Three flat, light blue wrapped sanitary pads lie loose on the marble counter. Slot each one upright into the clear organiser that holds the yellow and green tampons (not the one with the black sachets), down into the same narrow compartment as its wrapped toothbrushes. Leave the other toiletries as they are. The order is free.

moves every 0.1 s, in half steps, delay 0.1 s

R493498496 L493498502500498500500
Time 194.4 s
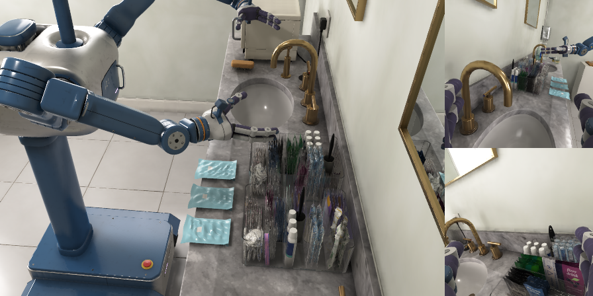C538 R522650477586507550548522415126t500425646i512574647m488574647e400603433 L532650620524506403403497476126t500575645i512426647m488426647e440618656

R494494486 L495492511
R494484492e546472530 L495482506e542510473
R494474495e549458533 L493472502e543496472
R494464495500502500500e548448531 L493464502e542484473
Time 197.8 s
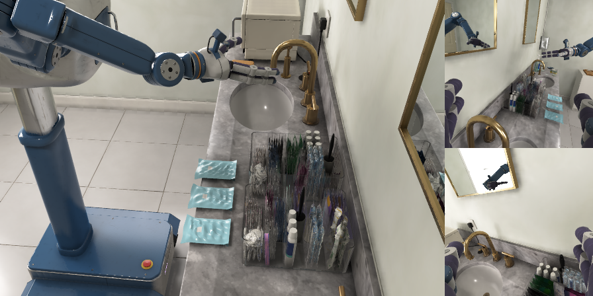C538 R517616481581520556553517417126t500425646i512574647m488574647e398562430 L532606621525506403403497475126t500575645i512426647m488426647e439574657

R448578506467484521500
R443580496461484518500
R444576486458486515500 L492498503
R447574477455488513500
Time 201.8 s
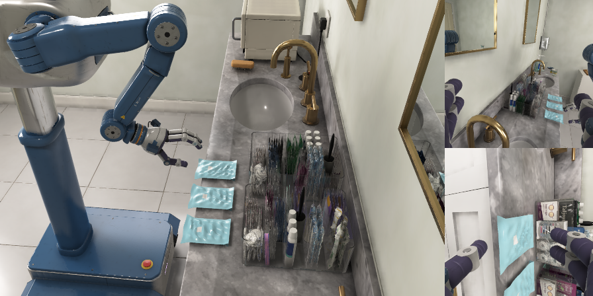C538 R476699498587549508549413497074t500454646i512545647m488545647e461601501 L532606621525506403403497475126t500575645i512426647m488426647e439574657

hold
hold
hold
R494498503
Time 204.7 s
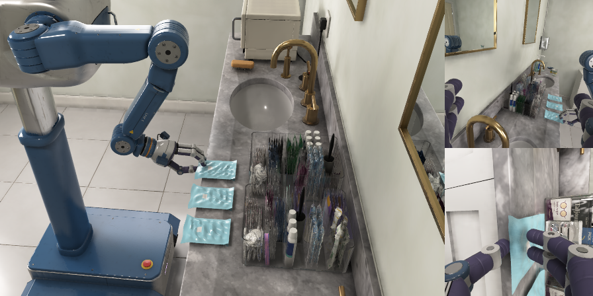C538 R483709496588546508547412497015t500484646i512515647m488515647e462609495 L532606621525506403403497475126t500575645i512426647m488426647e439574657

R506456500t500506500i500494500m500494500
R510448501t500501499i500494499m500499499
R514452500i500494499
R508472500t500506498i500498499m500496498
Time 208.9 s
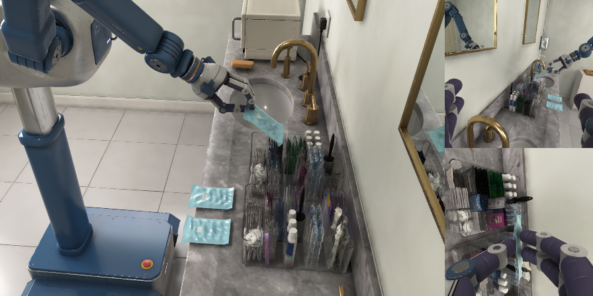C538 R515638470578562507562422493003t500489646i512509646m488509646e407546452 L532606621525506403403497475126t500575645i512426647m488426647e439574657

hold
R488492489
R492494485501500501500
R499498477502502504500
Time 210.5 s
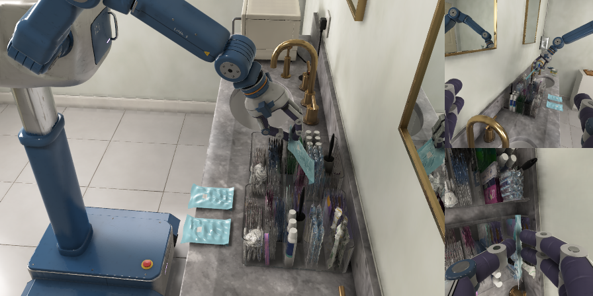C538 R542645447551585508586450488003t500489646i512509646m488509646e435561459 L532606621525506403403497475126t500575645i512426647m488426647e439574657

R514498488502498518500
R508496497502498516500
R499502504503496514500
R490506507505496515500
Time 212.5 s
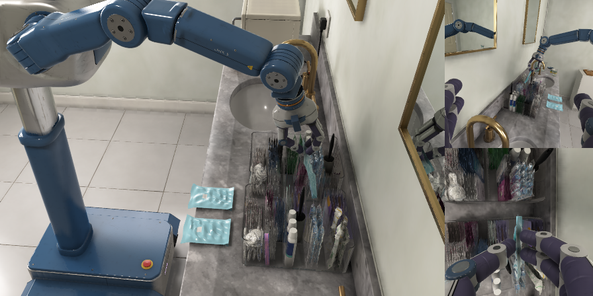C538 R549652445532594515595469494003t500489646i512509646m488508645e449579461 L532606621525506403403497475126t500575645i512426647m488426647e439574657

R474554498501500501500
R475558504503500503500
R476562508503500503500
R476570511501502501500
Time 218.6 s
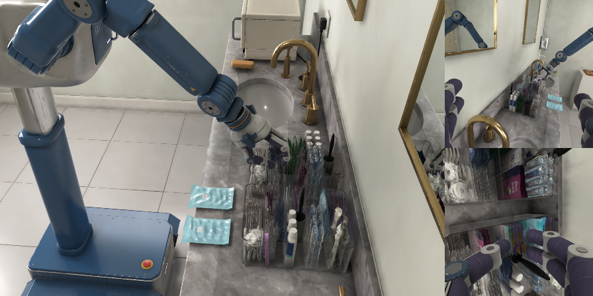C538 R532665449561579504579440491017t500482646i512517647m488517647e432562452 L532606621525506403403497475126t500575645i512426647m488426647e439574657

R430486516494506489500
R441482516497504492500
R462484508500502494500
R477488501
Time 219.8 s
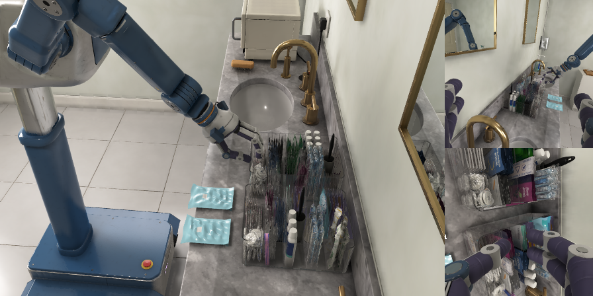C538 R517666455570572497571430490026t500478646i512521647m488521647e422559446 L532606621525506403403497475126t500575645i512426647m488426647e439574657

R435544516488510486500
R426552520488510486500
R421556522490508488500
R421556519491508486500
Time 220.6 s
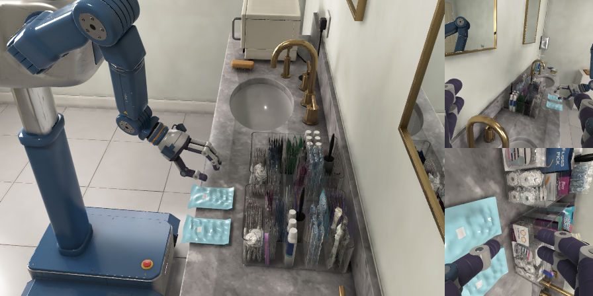C538 R488687464581556480555417493043t500469646i512530647m488529647e446580454 L532606621525506403403497475126t500575645i512426647m488426647e439574657

R425552509492504485500
R437546509494502489500
R453534506496500493500
R472520501
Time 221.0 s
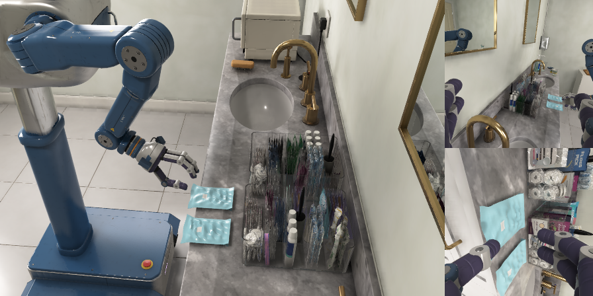C538 R475697467585547476548412496043t500469646i512530647m488529647e456601462 L532606621525506403403497475126t500575645i512426647m488426647e439574657

hold
hold
hold
hold
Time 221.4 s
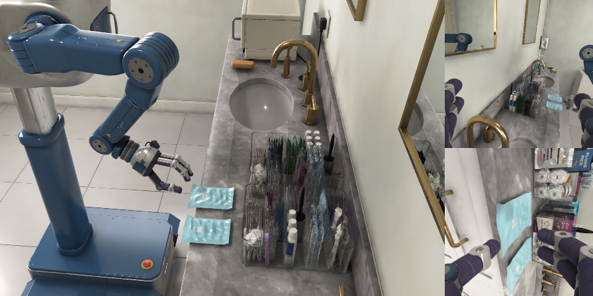C538 R473699467585546476547412496043t500469646i512530647m488529647e457603462 L532606621525506403403497475126t500575645i512426647m488426647e439574657

hold
R496502499
hold
R496502499
hold
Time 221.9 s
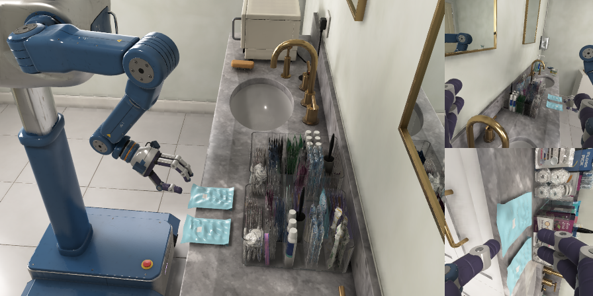C538 R473699466585546476547412496043t500469646i512530647m488529647e457603463 L532606621525506403403497475126t500575645i512426647m488426647e439574657

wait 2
R497518497t500506500i500495500m500495500
R501536496
R508542494500498500500t500506500i500495500m500495500
R514536494t500506500i500495500m500495500
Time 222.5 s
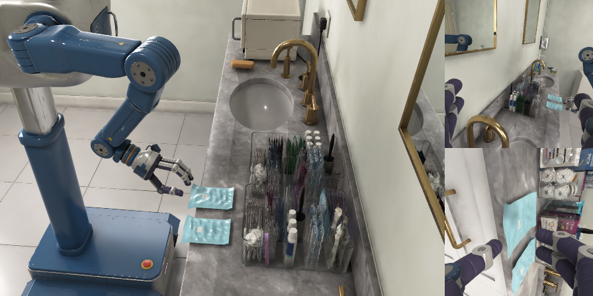C538 R474703466585546476547412496036t500473646i512527647m488526647e457607464 L532606621525506403403497475126t500575645i512426647m488426647e439574657

R521526495t500506500i500495500m500495500
R525514496t500506500i500495500m500495500
R520504499t500506500i500495500m500495500
R511496500t500506500i500495500m500495500
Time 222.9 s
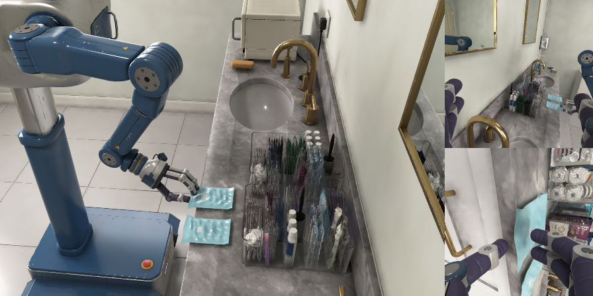C538 R479709465586546476547412496024t500480646i512521647m488521647e458610466 L532606621525506403403497475126t500575645i512426647m488426647e439574657

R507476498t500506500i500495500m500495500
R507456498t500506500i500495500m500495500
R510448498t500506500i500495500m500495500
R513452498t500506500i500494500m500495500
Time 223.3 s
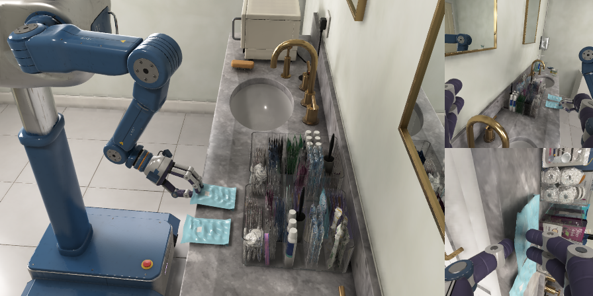C538 R482703465585546476547412496010t500488646i512515647m488515647e457600464 L532606621525506403403497475126t500575645i512426647m488426647e439574657

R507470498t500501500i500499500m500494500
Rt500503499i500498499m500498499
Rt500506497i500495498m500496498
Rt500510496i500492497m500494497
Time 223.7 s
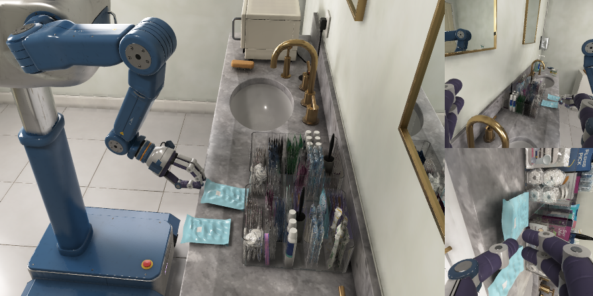C538 R484698465585546476547412496002t500491646i512512647m488510646e456596463 L532606621525506403403497475126t500575645i512426647m488426647e439574657

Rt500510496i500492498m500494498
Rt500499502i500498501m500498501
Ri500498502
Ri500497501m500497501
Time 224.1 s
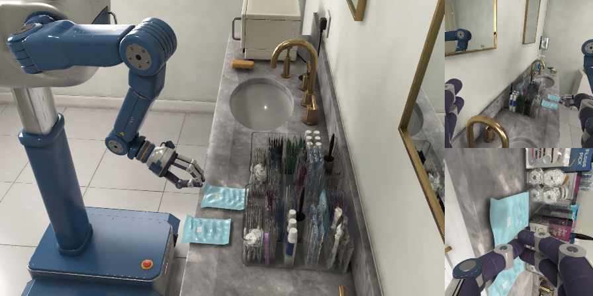C538 R484698465585546476547412496000t500496645i512507647m488507646e456596463 L532606621525506403403497475126t500575645i512426647m488426647e439574657

Rt500499500i500501500m500501500
R496498499t500489502i500511501m500511502
R493498499t500476502i500529501m500522502
R492500500500498503500t500465501i500534501m500535501
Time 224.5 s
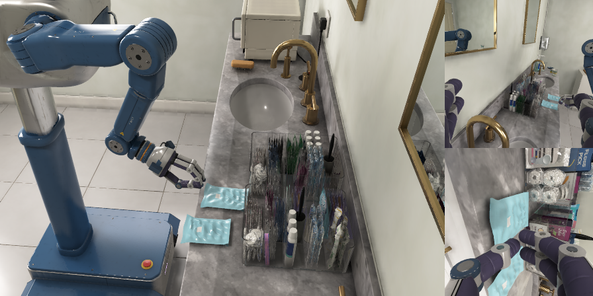C538 R484698465585546476547412496013t500485647i512516648m488515648e456596463 L532606621525506403403497475126t500575645i512426647m488426647e439574657

R490502502t500467499
R490502499500498503500t500477498i500520498m500523498
R490504499502498504500
R492504500503498506500
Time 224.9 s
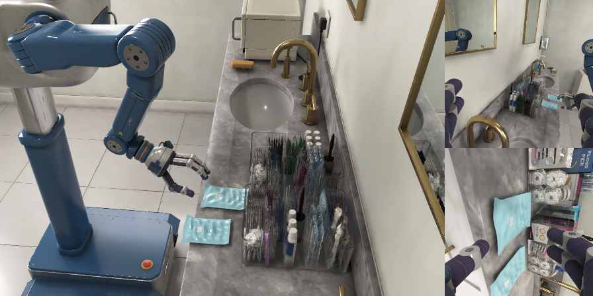C538 R483698465584549478549413497076t500453646i512545647m488545647e455595461 L532606621525506403403497475126t500575645i512426647m488426647e439574657

R492504500
R492506500503498506500
R493506499504498507500
R493506499503498506500
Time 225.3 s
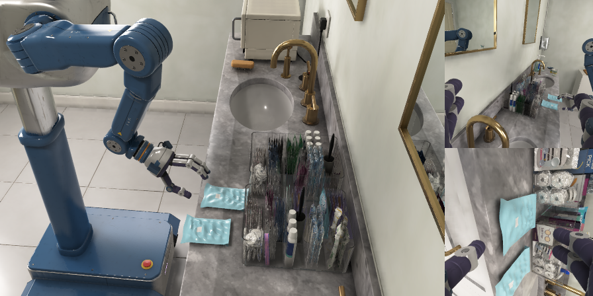C538 R482700466582553480553415495080t500451646i512548647m488548647e453594458 L532606621525506403403497475126t500575645i512426647m488426647e439574657

R493506499503498506500
R494506497503498508500
R494506497503498508500
R496508499504496507500
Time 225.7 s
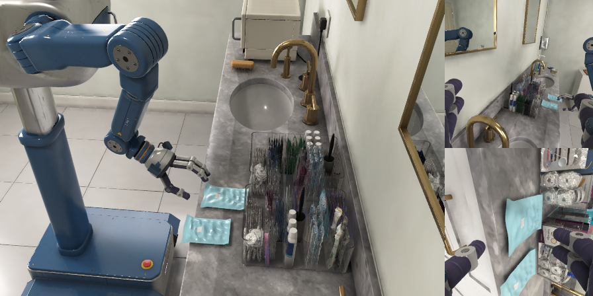C538 R482701465580557482557418494080t500451646i512548647m488548647e452593456 L532606621525506403403497475126t500575645i512426647m488426647e439574657

R497508497503496506500
R500508497503498508500
R501508499503498508500
R503508497503498508500
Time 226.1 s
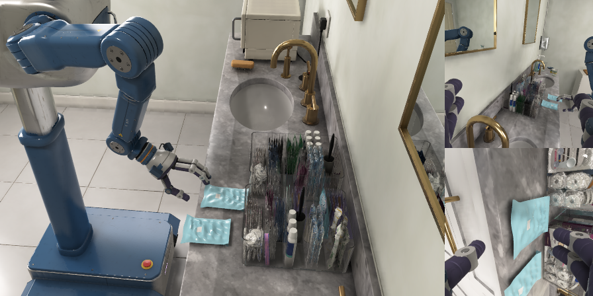C538 R482703466577562485562422493080t500451646i512548647m488548647e449591452 L532606621525506403403497475126t500575645i512426647m488426647e439574657

R503508497503498506500
R503508497503498506500
R503510497504496507500
R506510497503498506500
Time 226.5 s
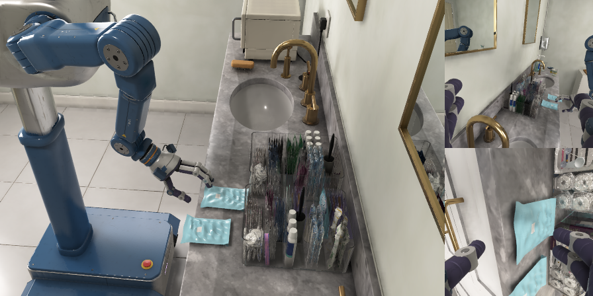C538 R484705465574566488565425492080t500451646i512548647m488548647e448590451 L532606621525506403403497475126t500575645i512426647m488426647e439574657

R506510497503498506500
R503510497503498506500
R503510497502498504500
R501510499500498503500
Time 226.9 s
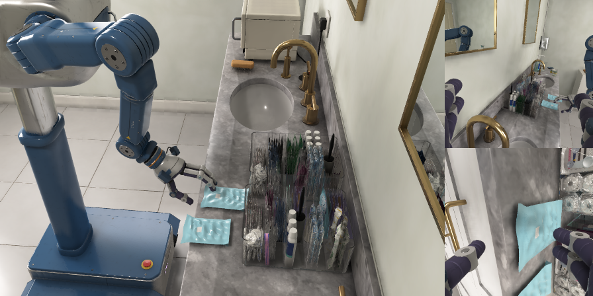C538 R486708465572569490569428491080t500451646i512548647m488548647e448589451 L532606621525506403403497475126t500575645i512426647m488426647e439574657

R501510499500498503500
R501510499500500503500
R501510499
R499516499
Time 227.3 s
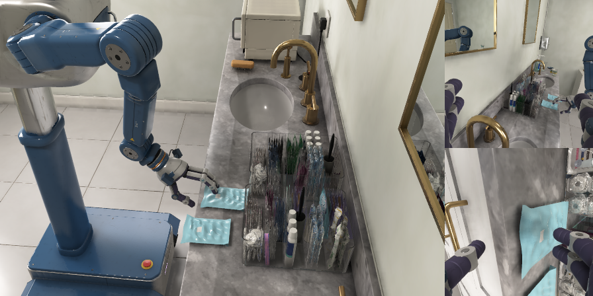C538 R487711465570570491570429492080t500451646i512548647m488548647e450591453 L532606621525506403403497475126t500575645i512426647m488426647e439574657

R497522497
R497518497
R496512499
hold
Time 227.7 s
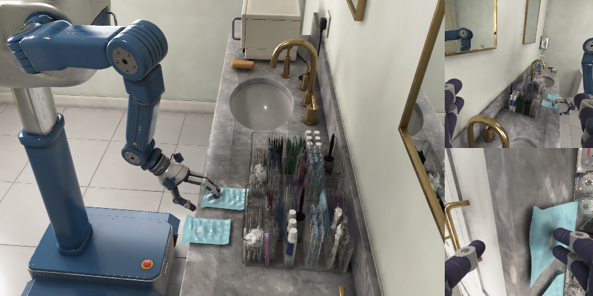C538 R487715465570570491570429492080t500451646i512548646m488548647e452594455 L532606621525506403403497475126t500575645i512426647m488426647e439574657

hold
R487500499501498501500m500499500
R476500499i500499500
R458500498500496500500i500498500m500498500
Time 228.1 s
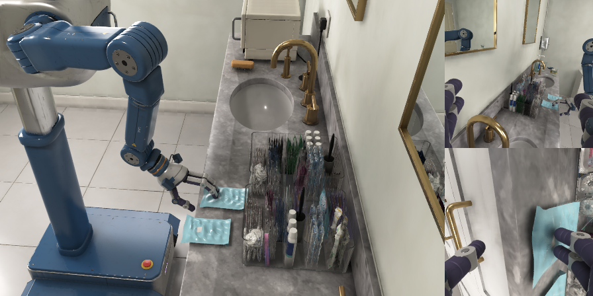C538 R485715465570571492570429492081t500451646i512549646m488549647e451595453 L532606621525506403403497475126t500575645i512426647m488426647e439574657

R448500497500494500500
R455500498
R467500499500496500500
R482496499m500497500
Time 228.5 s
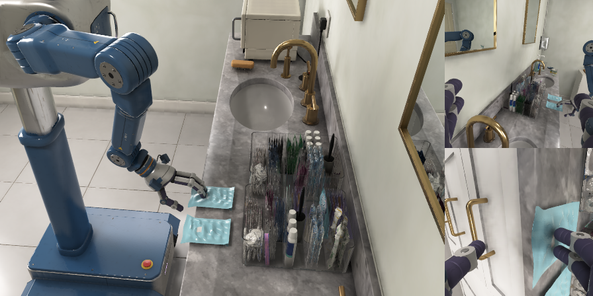C538 R477715466571571494570429494081t500451646i512549646m488549647e446598445 L532606621525506403403497475126t500575645i512426647m488426647e439574657

R491490497i500498501
R496474499m500498500
R494462497i500500501m500501500
R494472497i500501500
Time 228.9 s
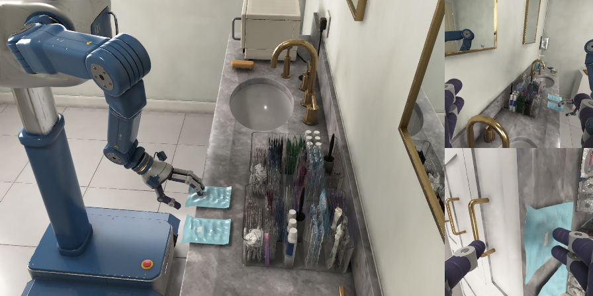C538 R476710466570571494570429494079t500451646i512547647m488547647e442594440 L532606621525506403403497475126t500575645i512426647m488426647e439574657

hold
R496498496
hold
hold
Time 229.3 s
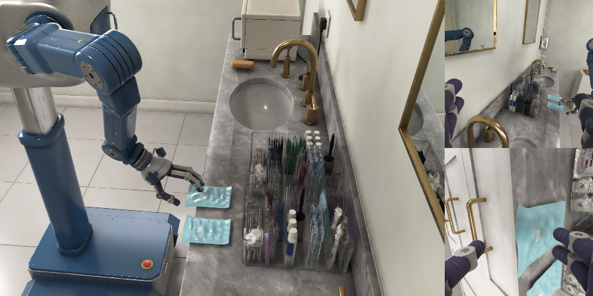C538 R476709466570571494570429494080t500451646i512548647m488548647e440593439 L532606621525506403403497475126t500575645i512426647m488426647e439574657

R497498497499502499500t500505500i500496500m500495500
R499498499497502494500
R500498500497504492500i500496500m500495500
R501498499494506489500t500502500i500496500m500495500
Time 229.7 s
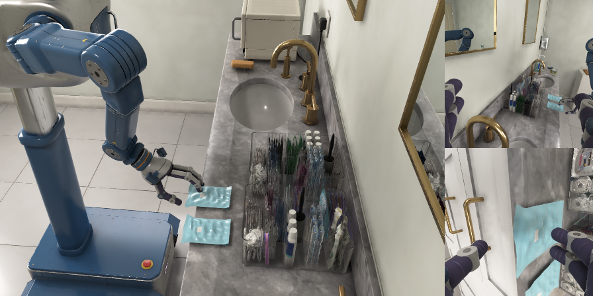C538 R477709466572569492568427494073t500455646i512545647m488544647e443593441 L532606621525506403403497475126t500575645i512426647m488426647e439574657

R501498499494506486500t500502500i500496500m500495500
R501498501494508483500t500504500i500496500m500495500
R500498500492508482500t500504500i500495500m500495500
R501496501491508483500t500504500i500495500m500495500
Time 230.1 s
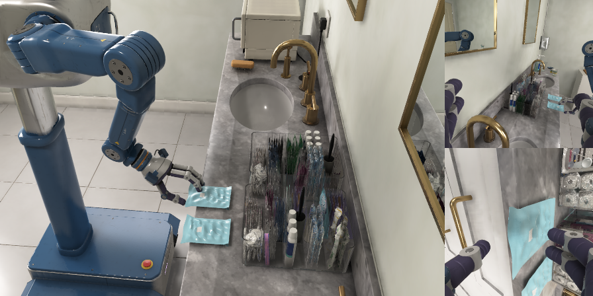C538 R478708466579559484559419494064t500459646i512540647m488538647e452600454 L532606621525506403403497475126t500575645i512426647m488426647e439574657

R504498501491508483500t500505500i500495500m500495500
R504498501492508485500t500505500i500495500m500495500
R504498501495506487500t500505500i500495500m500495500
R504498501495506490500t500505500i500494500m500495500
